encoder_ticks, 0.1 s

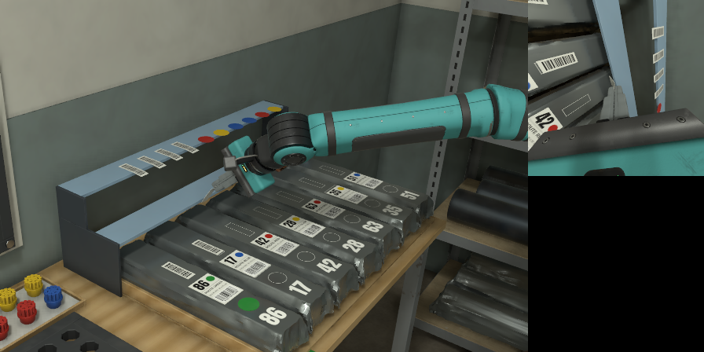R joints -19 15 86 -39 44 146, 926 189 185, 71 -22 -67, 64 -20 74, 0. Camera 509 1312 782, 25 -87 -43, -95 -30 5
1837,2215,3027,1608,2547,3708,0

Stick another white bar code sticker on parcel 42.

1847,2174,3129,1594,2505,3736,0
